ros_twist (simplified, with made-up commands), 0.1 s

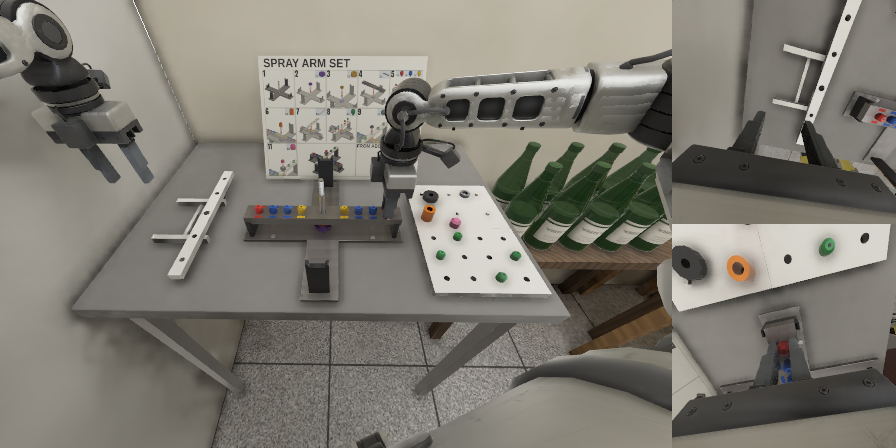R 441 -261 59, 0 0 -100, -94 35 0, 15. L 599 195 148, -1 0 -100, -35 -94 0, 52. Base. Head -20 46. Camera 116 -27 417, 65 -24 -72, -34 -94 0

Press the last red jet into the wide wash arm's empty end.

right_twist: {linear: {x: 0.001, y: 0.001, z: -0.008}, angular: {x: -0.08, y: 0.02, z: -0.01}}
right_gripper: {position: 0.014}
left_twist: {linear: {x: 0.000, y: 0.000, z: 0.000}, angular: {x: 0.00, y: 0.00, z: 0.00}}
left_gripper: {position: 0.052}
cmd_vel: {linear: {x: 0.000, y: 0.000}, angular: {z: 0.00}}
head: {pan: 0.00, tilt: 0.00}
